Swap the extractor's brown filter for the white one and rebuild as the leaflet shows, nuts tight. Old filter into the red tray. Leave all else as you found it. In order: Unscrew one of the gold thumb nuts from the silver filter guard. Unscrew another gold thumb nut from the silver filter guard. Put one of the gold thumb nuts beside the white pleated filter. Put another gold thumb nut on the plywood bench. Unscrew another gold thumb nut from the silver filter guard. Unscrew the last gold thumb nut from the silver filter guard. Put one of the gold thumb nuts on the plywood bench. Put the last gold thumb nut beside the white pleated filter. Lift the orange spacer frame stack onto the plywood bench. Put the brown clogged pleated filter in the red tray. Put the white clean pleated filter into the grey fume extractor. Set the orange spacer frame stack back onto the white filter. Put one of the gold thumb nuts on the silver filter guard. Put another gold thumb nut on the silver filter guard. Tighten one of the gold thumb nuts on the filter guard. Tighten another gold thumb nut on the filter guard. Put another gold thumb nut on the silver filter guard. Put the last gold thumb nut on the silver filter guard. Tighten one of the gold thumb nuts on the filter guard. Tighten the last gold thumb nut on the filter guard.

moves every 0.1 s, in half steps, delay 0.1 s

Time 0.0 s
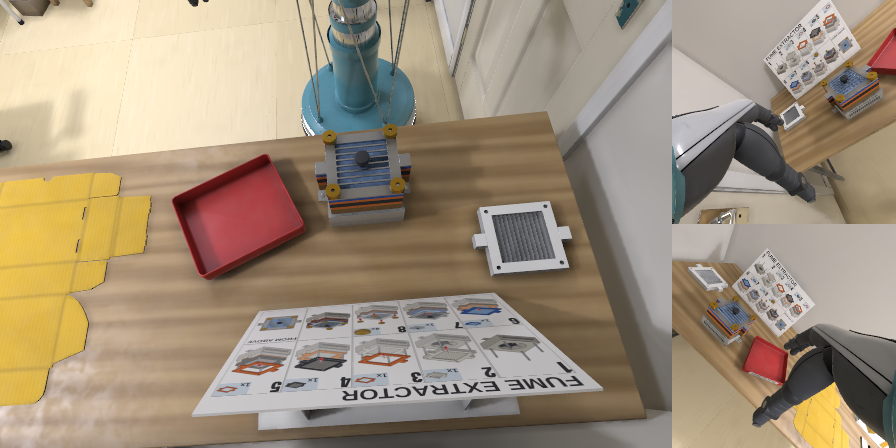C568 R440592383500600500519500402096t515488623i521606624m504606625e375578430 L541600392500600500481500598096t515512623i521394624m504394625e597587435

hold
B501498502
B504491506
B508482511
B513473516
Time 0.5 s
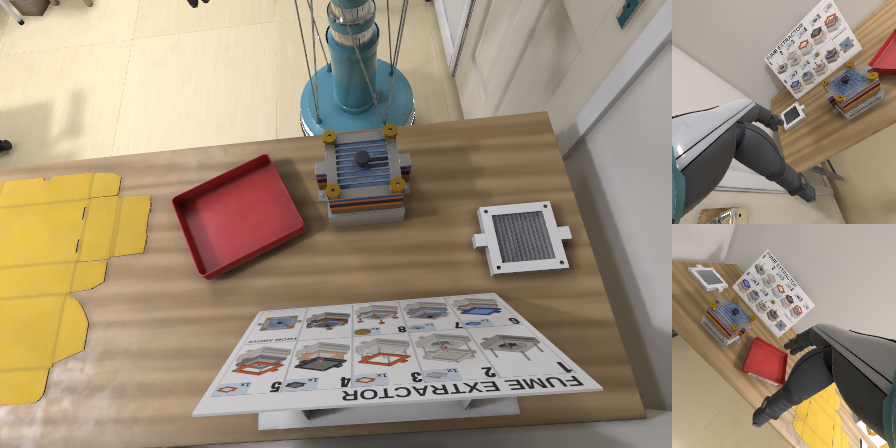C568 R440591381500600500521500402096t515488623i521606624m504606625e374578429 L541600392500600500479500598096t515512623i521394624m504394625e596587435

B517465521
B520458526
B523452531
B526447534
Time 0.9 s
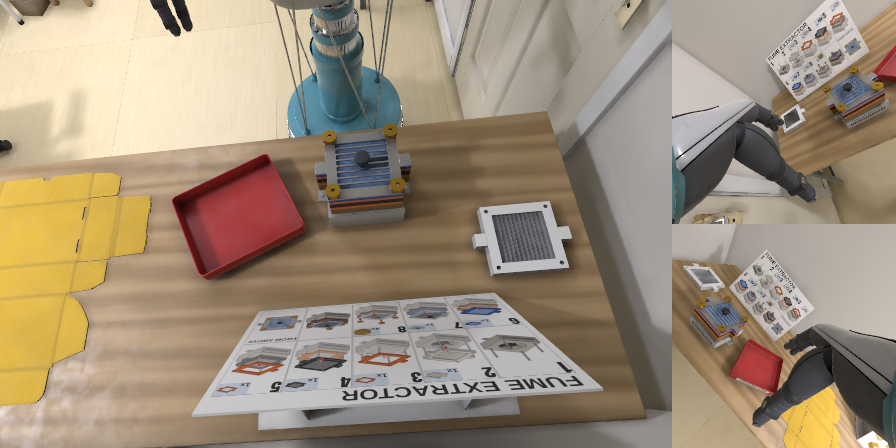C568 R434592367500600500527500404096t515488623i521606624m504606625e367578412 L534600384500600500473500596096t515512623i521394624m504394625e588588432

B528443536
B530440538
B531439539
B530439538
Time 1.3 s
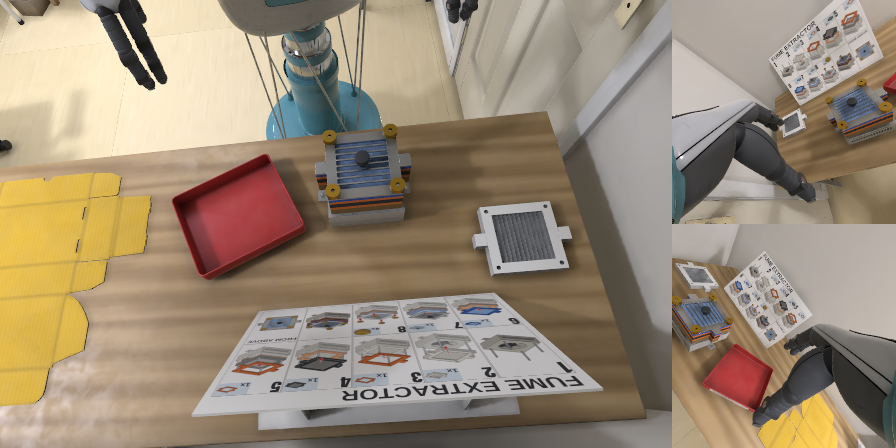C568 R428592343500600500538500407096t515488623i521606624m504606625e356578382 L525600372500600500462500593096t515512623i521394624m504394625e574588426

B529441537
B528443536
B526447534
B524452531
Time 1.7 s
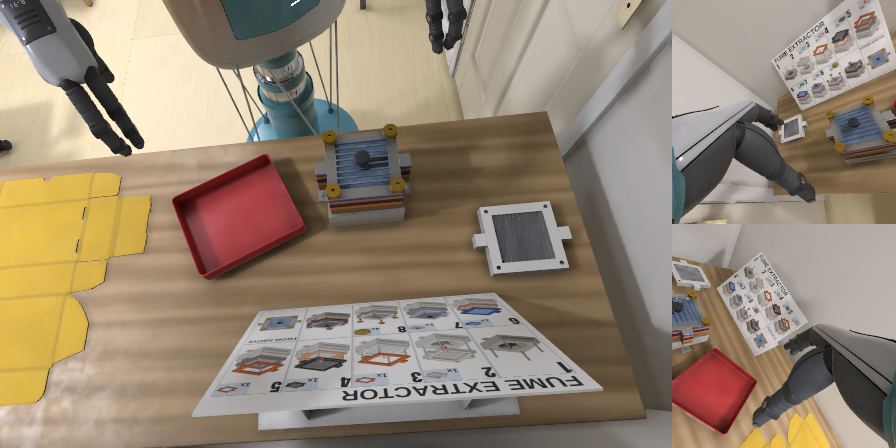C568 R424592319500600500548500412096t515488623i521606624m504606625e348578349 L517600359500600500452500588096t515512623i521394624m504394625e559588417

B520458527
B517465522
B513473517
B509482512
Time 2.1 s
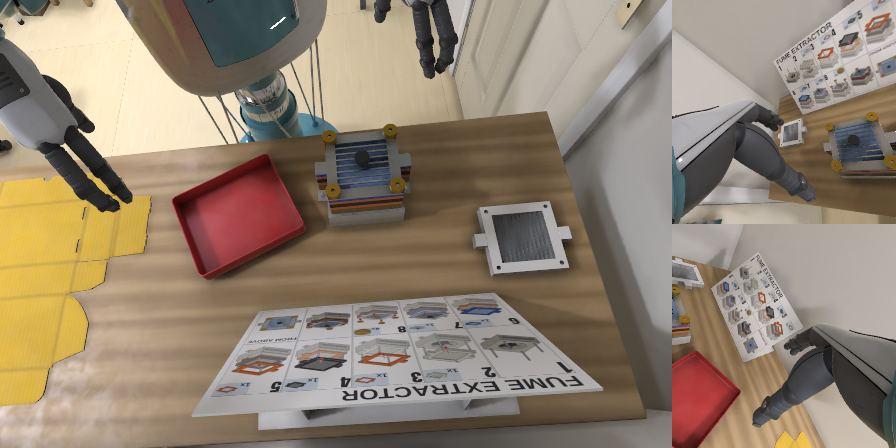C568 R423592302500600500555500416096t515488623i521606624m504606625e345578324 L513600349500600500445500584096t515512623i521394624m504394625e550587410

B504490506
hold
hold
hold
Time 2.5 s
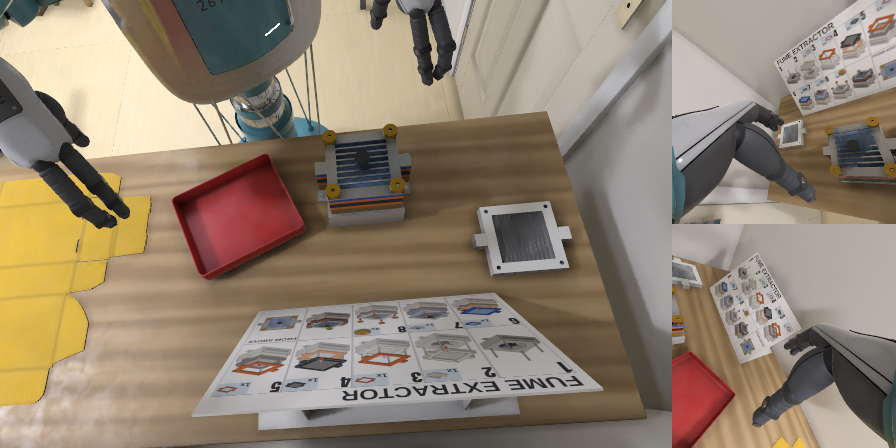C568 R423592299500600500556500417096t515488623i521606624m504606625e344578317 L512600347500600500444500583096t515512623i521394624m504394625e547587408

hold
hold
hold
hold
R500502500 L500502500
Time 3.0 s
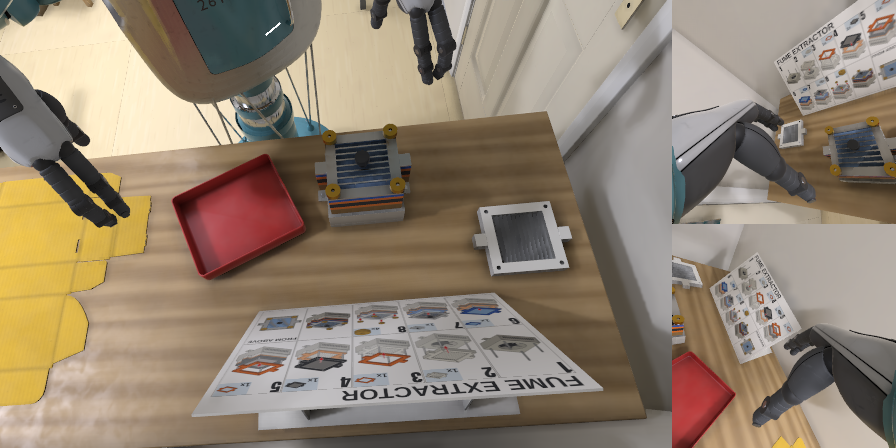C568 R423592299500600500556500417096t515488623i521606624m504606625e344578318 L512600347500600500444500583096t515512623i521394624m504394625e547587408

R502512499e507522493 L502512499e502510499
R501530497e515548486 L501530497e507526496
R502546496e517566482 L502546496e510538493
R501552497501500502500e513568484 L502552499e513540494
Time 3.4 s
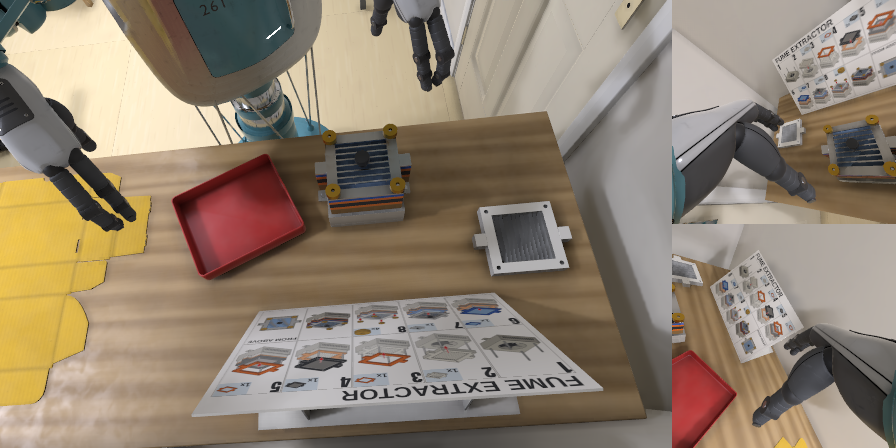C568 R423596299500600500556500417096t515488623i521606624m504606625e345582316 L512604347500600500444500583096t515512623i521394624m504394625e548590408

R500548500e512562485 L500548500e513536494
R499538503500500500500e512558485 L499538503e511532491
R499524503e515546486 L499522503e508522490
R499508503e511524491 L498506501e507506496
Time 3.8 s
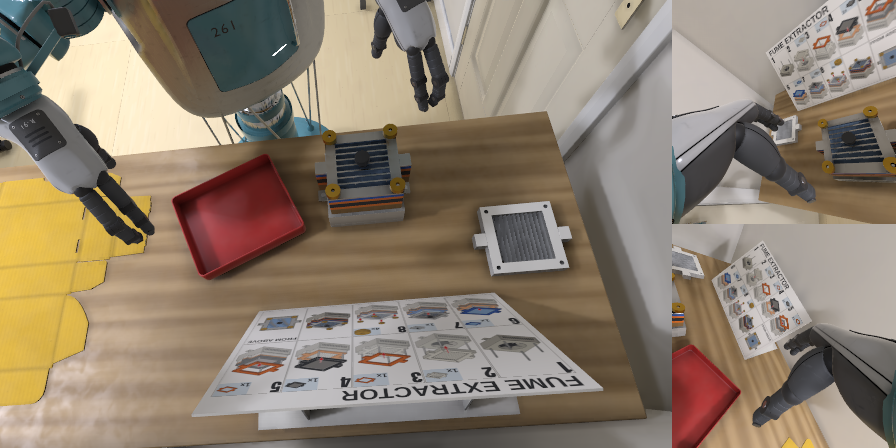C568 R423605299500600500556500417096t515488623i521606624m504606625e348595313 L512613347500600500444500583096t515512623i521394624m504394625e550598406

Re505506497 L497498502e501498497
hold
R500502500500500500500
hold
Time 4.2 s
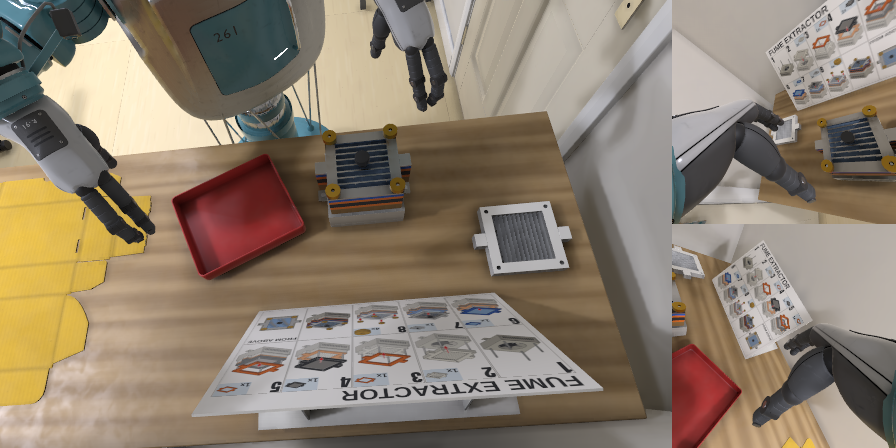C568 R423605299500600500556500417096t515488623i521606624m504606625e350598312 L512613347500600500444500583096t515512623i521394624m504394625e551599406

hold
hold
Li501500500m501500500
Li502500500
Li502500500m502500500
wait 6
Ri501500500m501500500
Ri502500500
Ri502500500m502500500
hold
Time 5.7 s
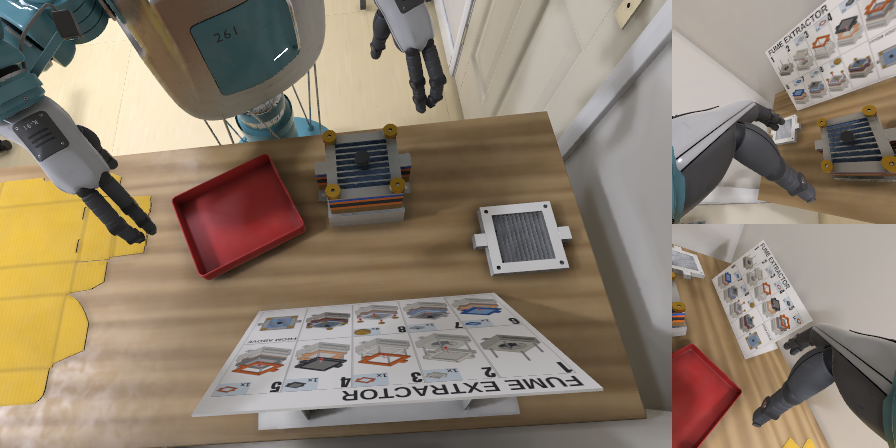C568 R423606299500600500556500417096t515488623i523605624m505606625e349598312 L512613347500600500444500583096t515512623i523394624m506394625e551599406

hold
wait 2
R511490510500496500500t500502501i500495501m500498500 L501492494500506500500t500498501i500505501m500502500
R529482522500490500500t500507501i500489501m500492500e523480488 L501486487500514500500t500493501i500511501m500508500e504482507
R552488540500484500500t500512501i501486501m500488500e532466484 L500490478500524500500t500488501i501514501m500512500e510476515
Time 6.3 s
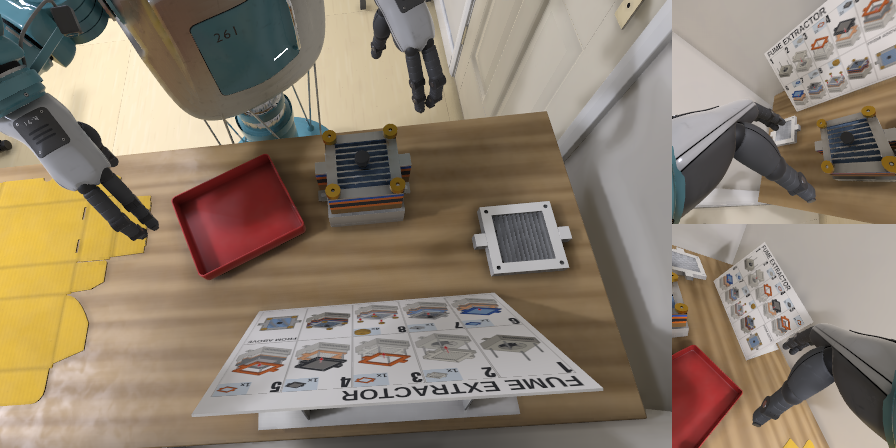C568 R424604301500600500558500418096t515489623i523602625m506605625e350598312 L512612346500600500447500584096t515511623i523398625m506395625e551599406

R570500552500478500500t500513501i501488500m500488500e543464482 L500500474500530500500t500487501i501512500m500512500e509476518
R581512562500474500500i500489500m500488500e559476476 L501506468500534500500i500511500m500512500e508486516
R585518564500472500500i500489500m500488500 L500510467498536501500i500511500m500512500e509504513
R585524564500472500500t500503498i500489500m500488500 L500516467498538501500t500497498i500511500m500512500e504514507
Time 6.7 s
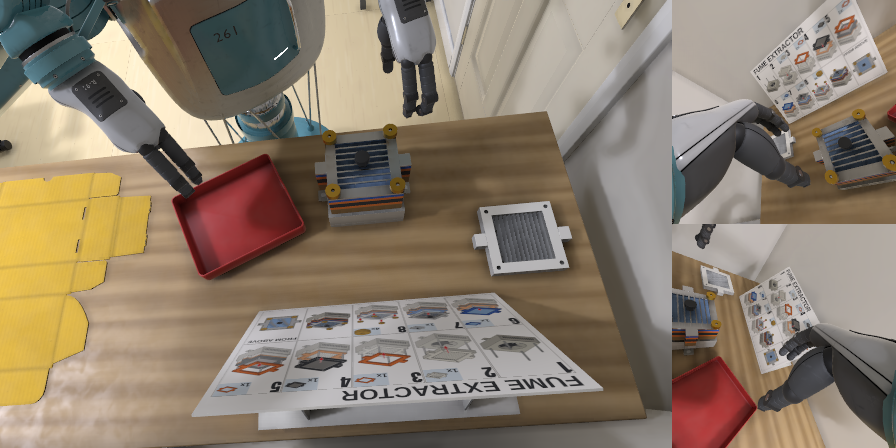C568 R439605312500600500570500429069t515504626i524585626m506589625e360592307 L512612340500600500466500594069t515496626i524415626m506411625e552594409

R584528563502474499500t500508499i500490500m500488500 L500520467500538500500t500492499i500510500m500512500
R582534564502474499500t500510500i500495500m500493500 L499522465500538500500t500490500i500505500m500506500
R581538562501474497500t500511500i500497500m500495500 L497526466498538501500t500489500i500503500m500505500e496532493
R580542560499474498500t500504500i500497500 L500528467498536501500t500496500i500503500e495534492
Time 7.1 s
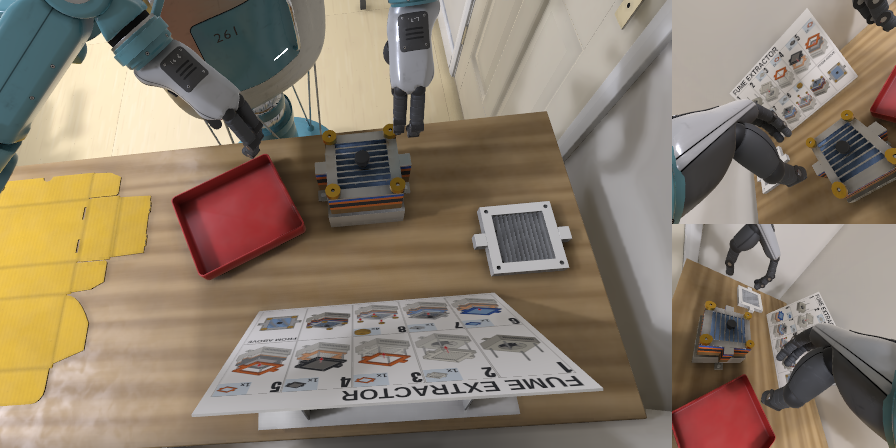C568 R456611325499600500582500443049t515512625i524575626m506576625e378593303 L512617333500600501493499600049t515488625i524425626m506423625e553598409

R579546559500474500500t501519497i499489498m500489497 L500532467500536500500t501481497i499511498m500511497
R575552556500476500500t500502500i500499500m500498500 L500536467500538500500t500498500i500501500m500502500
R571558554502476499500t500504500i500501500m500499500 L500540467500538500500t500496500i500500499m500501500
R563566550501478497500t499496501i500505501m500504501 L498550468500536500500t499504501i500495501m500496502
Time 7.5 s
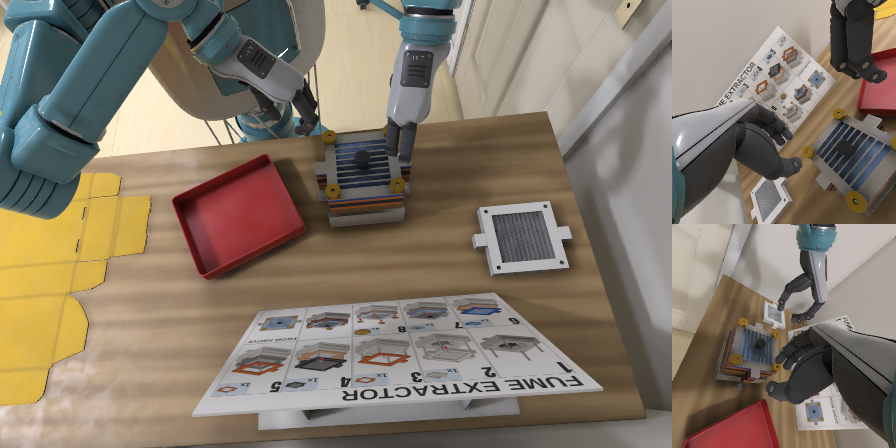C568 R472621337499600499591500459032t516522624i524569625m506570624e395597303 L512623326500600501520500598033t516478624i523431625m506429624e551604407

R553570542501482497500i500503500 L499556469497532499500
R535562528500488500500 L499556477497524499500m500498500
R520550516500494500500 L501548487500516500500
R509536506 L498536494500508500500
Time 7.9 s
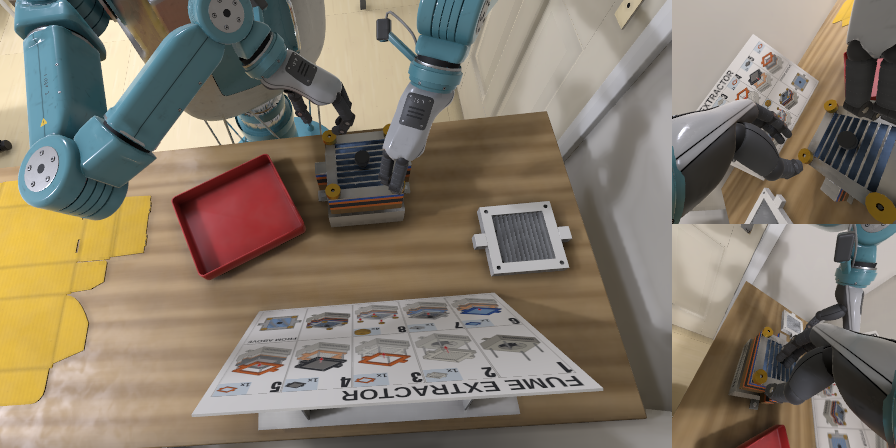C568 R482634345499600500595501470038t515520624i524573625m506573625e405605305 L512634321500600500539500592038t515480624i523427626m506427625e549610405

R504524502 L498524497500504500500
R501512502
hold
L500500500
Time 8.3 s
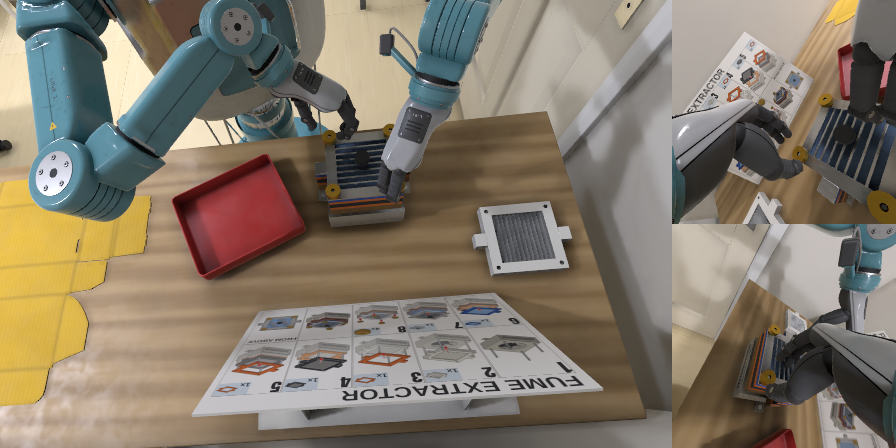C568 R483639346500600500595500470038t515520624i524573625m506573625e406608306 L511639320500600500542500591038t515480624i523427626m506426625e548613404

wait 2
R500502500 L501502502
R500506500 L501506502
R500510500500498500500 L501510502
R502512499 L500512500
R500512500 L500512500
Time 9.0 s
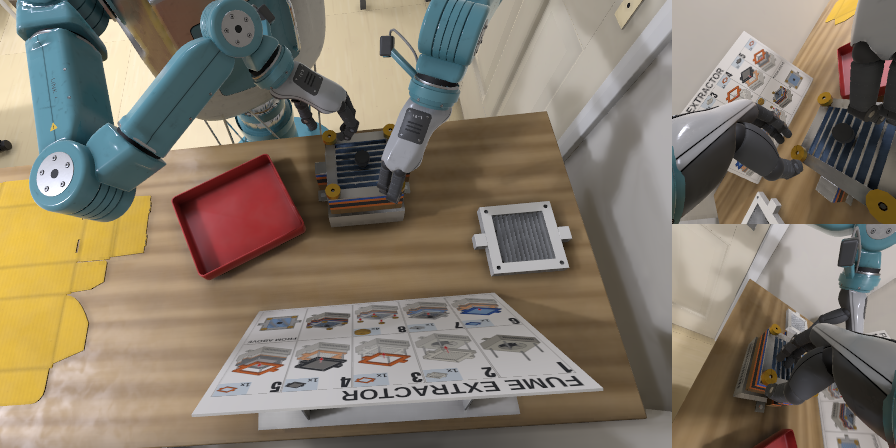C568 R483640346500600500595500470038t515520624i524573625m506573625e406609306 L512640321500600500542500591038t515480624i523427626m506426625e548614405

R500512500 L500512500
R500512500 L500512500
R500512500 L500514500
R500512500 L500512500
